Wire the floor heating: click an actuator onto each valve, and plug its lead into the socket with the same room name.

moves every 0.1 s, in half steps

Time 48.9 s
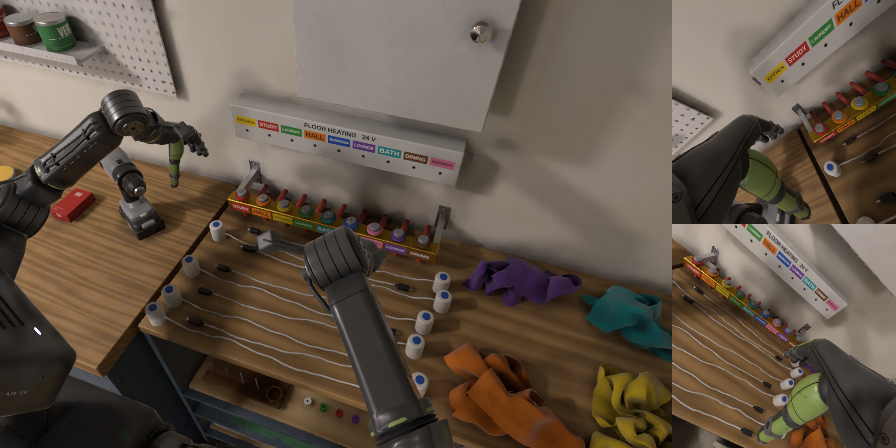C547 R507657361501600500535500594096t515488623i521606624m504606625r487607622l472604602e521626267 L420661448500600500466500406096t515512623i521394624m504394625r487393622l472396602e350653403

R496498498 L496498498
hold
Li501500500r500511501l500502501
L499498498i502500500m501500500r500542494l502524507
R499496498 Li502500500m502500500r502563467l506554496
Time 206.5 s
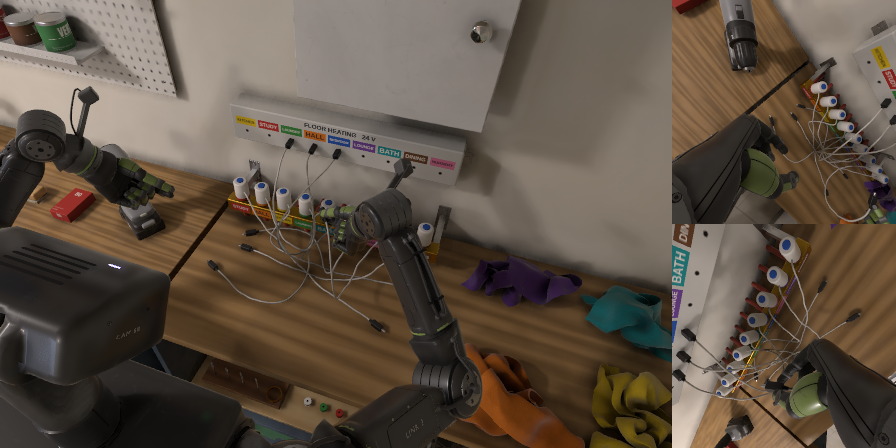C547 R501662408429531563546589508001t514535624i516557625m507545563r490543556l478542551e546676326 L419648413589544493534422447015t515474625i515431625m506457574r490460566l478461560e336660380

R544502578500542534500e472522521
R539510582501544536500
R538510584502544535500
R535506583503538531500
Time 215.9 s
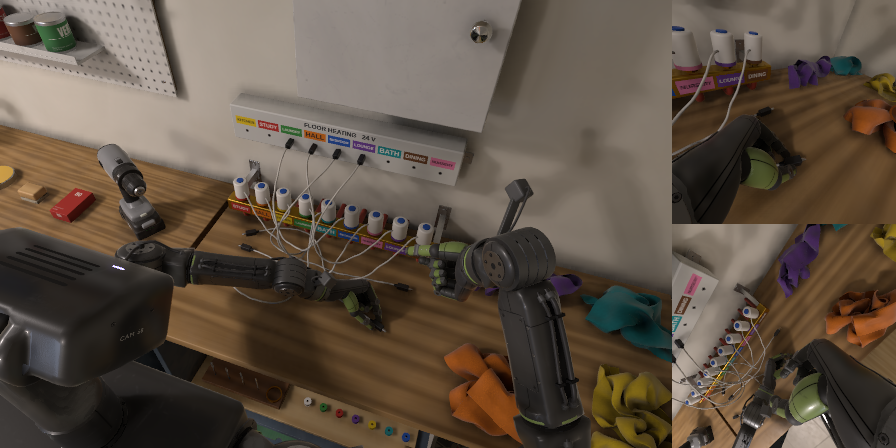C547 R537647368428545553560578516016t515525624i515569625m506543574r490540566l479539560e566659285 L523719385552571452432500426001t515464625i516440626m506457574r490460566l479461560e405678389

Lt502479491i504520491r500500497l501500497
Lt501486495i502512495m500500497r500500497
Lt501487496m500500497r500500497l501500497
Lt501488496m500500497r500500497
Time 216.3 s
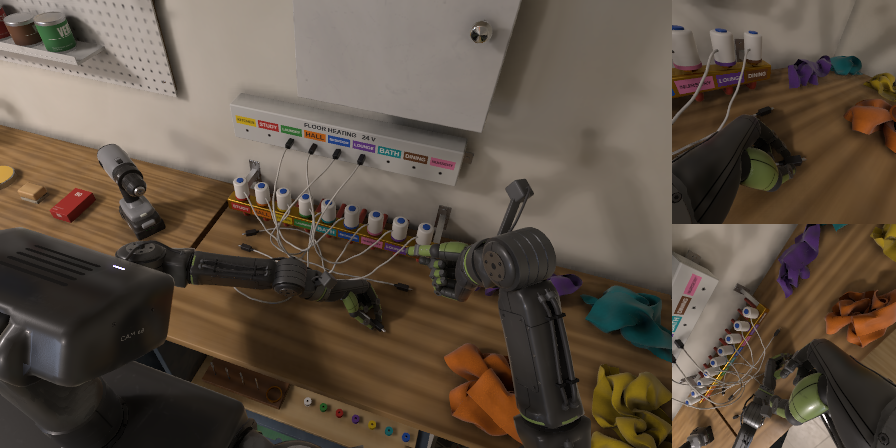C547 R537647368428544553560578516016t515525624i515569625m506543574r490540566l479539560e566659285 L523719385552571452432500426000t515463624i516440625m506456570r490460562l479461556e405678389

Lm500500497r500500497l500500498
L495496498m500500497r500500497l500500498
L485494495
L472488489m500500497r500499497l500499498
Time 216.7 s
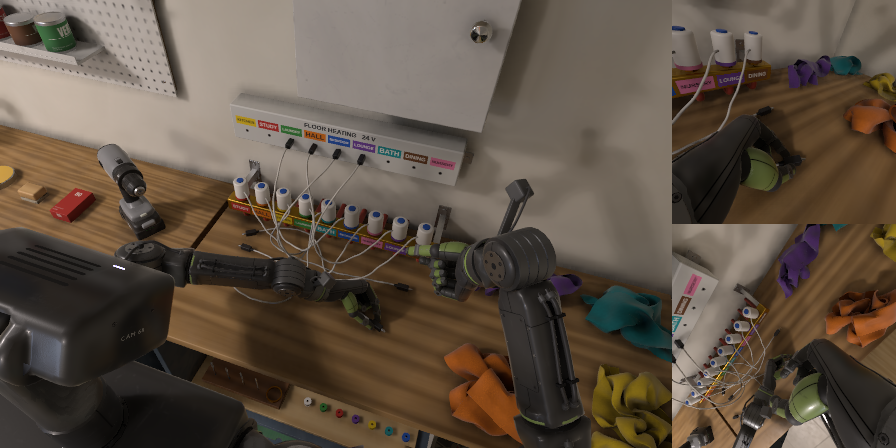C547 R537647368428544553560578516016t515525624i515569625m506543574r490540566l479539560e566659285 L522719384552571452432500426000t515463624i516441625m506456567r490460559l479461554e404679389

L455480483
L442470475m500500497l500499498
L433460476496496501500t501486495i502514495m500499498r499499499l500499499
L429454482491490503500t502483494i503517494
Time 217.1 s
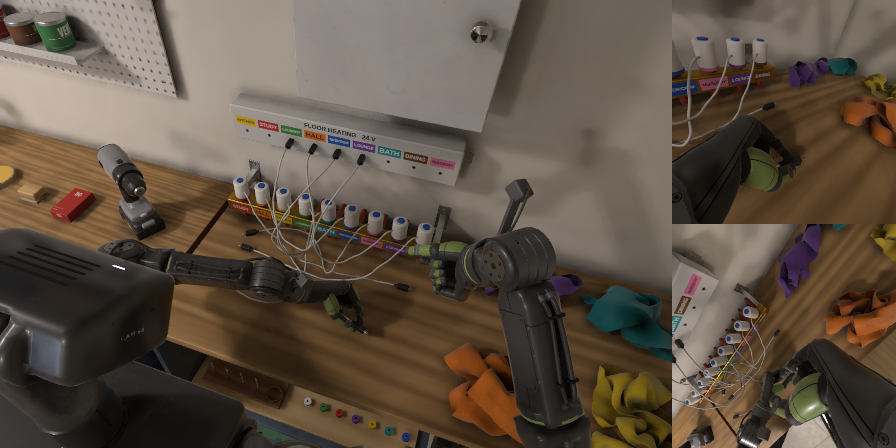C547 R537647368428544553560578516016t515525624i515569625m506543574r490540566l479539560e566659285 L511713380553571453434499425000t515463624i516441625m506456564r490459557l478460552e392680391

L427448497483480506500t502481492i503519492m500499499r500498499l500499499e438484510
L423444511476470509500t503478491i504522491e438478510
L420442521472464510500t503476489i505524489e439474508
L416442527467460510500t503474488i505527487e437472504
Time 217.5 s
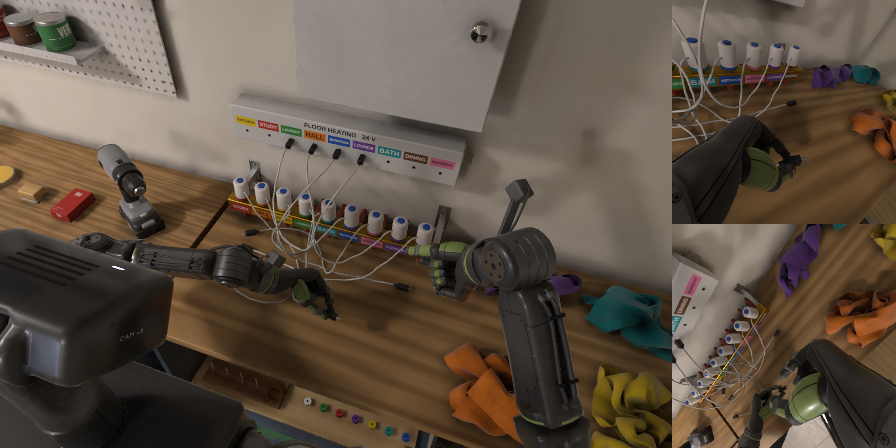C547 R537647368428544553560578516016t515525624i515569625m506543574r490540566l479539560e566659285 L495701382559566453451483414000t515463624i516441625m507455563r490457556l478459551e378676392

L415442530467460510500
L415442530468460512500
L416442531466460513500
L416442531466458513500
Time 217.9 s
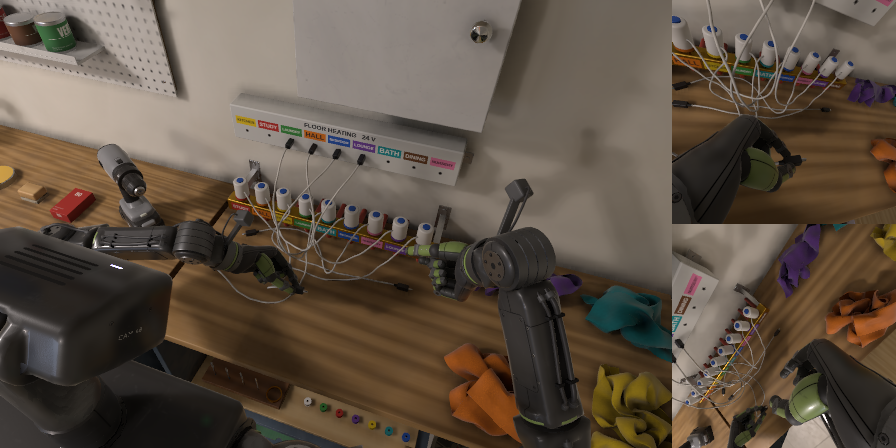C547 R537647368428544553560578516016t515525624i515569625m506543574r490540566l479539560e566659285 L477689388568560458481459411000t515462624i517441625m507455563r490457556l478459551e365669392

L419442534467458510500e447454496
L423444539468460506500
L427448551468460501500
L433450561467460497500
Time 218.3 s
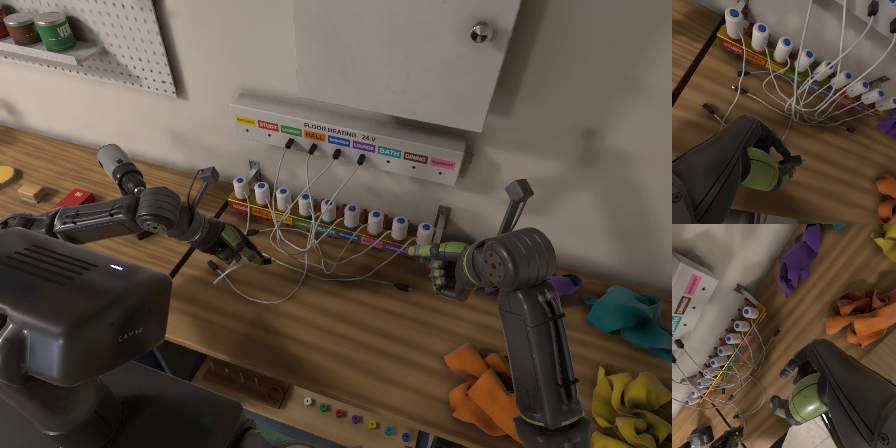C547 R537647368428544554560578516016t515525624i515569625m506543574r490540566l479539560e566659285 L461677398577554467509439422000t515462624i517441625m507455563r490457556l478459551e353661390

L440454567467460491500
L444456572468458488500t503482493i502520492
L444458572471458490500t502490497i501513496l500499500
L448458573472458489500
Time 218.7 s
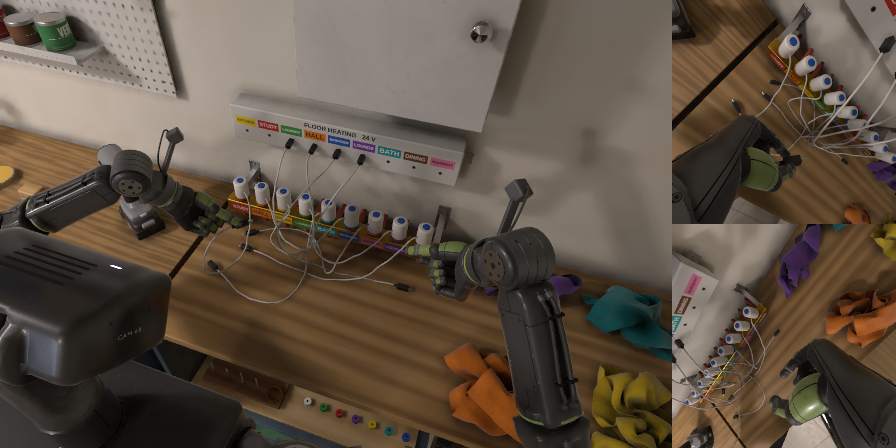C547 R537647368428545553560578516016t515525624i515569625m506543574r490540566l479539560e566659285 L448667414589541482525421445000t516463624i516440625m507455563r490457556l478458551e345658387

L464466575473458484500t502487496i502514495
L482476579474458482500
L504488586477458479500t502483494i503517493e519504510
L518496589480458475500t503480492i504519492e529508515
